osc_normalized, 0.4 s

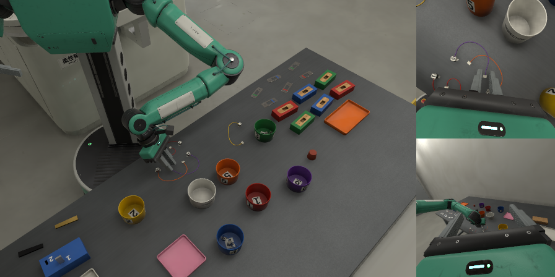R 548 -55 414, 23 97 -7, 97 -23 1, 110. L 542 335 32, 19 44 -88, 92 -40 0, 17. Camera 1259 443 1010, -65 2 -76, 5 100 -1

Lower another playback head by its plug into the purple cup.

[0.000, 0.000, 0.000, 0.000, 0.000, 0.000, -1.00, 0.006, 0.005, -0.086, 0.001, 0.002, -0.018, 0.69]
